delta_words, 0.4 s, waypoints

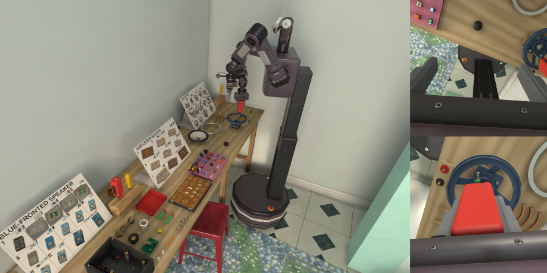R 308 947 1814, 0 100 0, -100 0 -7, 42. L 188 752 1593, 0 100 0, 16 0 99, 110. Base. Camera 1964, 2 57 82, 100 -3 0

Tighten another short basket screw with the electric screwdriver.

R right 1 down 8 near 1 close 12 L right 0 tipaway 0 B500500500
